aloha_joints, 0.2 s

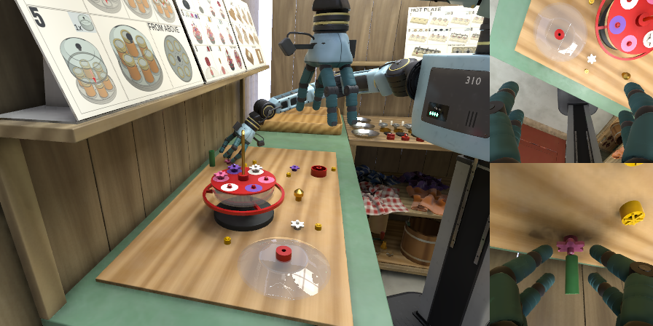R joints 55 75 -68 83 -102 35 97, 601 -473 46, 66 4 -75, -6 100 0, 40, tips 19 -28 131, 19 28 131, -19 28 131, -19 -28 131. L joints 124 16 -105 67 -59 98 -41, 517 77 316, 0 0 -100, 0 -100 0, 112, tips 19 66 131, 19 -66 131, -19 -66 131, -19 66 131. Torso joints 647. Base. Camera 795 584 427, -22 -91 -36, -97 24 -1
[2.157, 0.287, -1.829, 1.175, -1.026, 1.719, -0.716, 1.00, 0.019, 0.066, 0.131, 0.019, -0.066, 0.131, -0.019, -0.066, 0.131, -0.019, 0.066, 0.131, 0.954, 1.305, -1.192, 1.455, -1.783, 0.606, 1.692, 0.35, 0.019, -0.028, 0.131, 0.019, 0.028, 0.131, -0.019, 0.028, 0.131, -0.019, -0.028, 0.131, 0.647, 0.000, 0.000, 0.000]

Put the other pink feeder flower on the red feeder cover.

[2.157, 0.288, -1.829, 1.176, -1.026, 1.719, -0.715, 1.00, 0.019, 0.066, 0.131, 0.019, -0.066, 0.131, -0.019, -0.066, 0.131, -0.019, 0.066, 0.131, 0.952, 1.266, -1.194, 1.406, -1.786, 0.597, 1.677, 0.36, 0.019, -0.028, 0.131, 0.019, 0.028, 0.131, -0.019, 0.029, 0.131, -0.019, -0.028, 0.131, 0.647, 0.000, 0.000, 0.000]
